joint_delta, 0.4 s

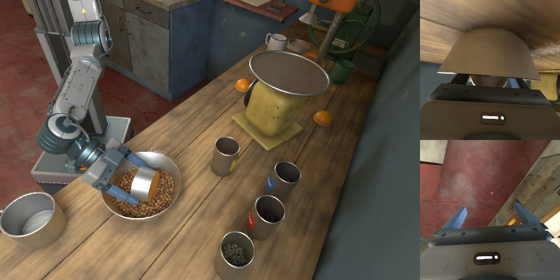R joints 48 0 68 0 -116 0, 725 -239 224, 0 0 -100, 0 100 0, 110. L joints 30 11 58 -44 -74 82, 682 518 57, 17 79 -59, -98 21 0, 82. Torso joints 917. Camera 999 625 576, -68 9 -73, 0 99 12

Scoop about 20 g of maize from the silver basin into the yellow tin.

L482476555517460478494
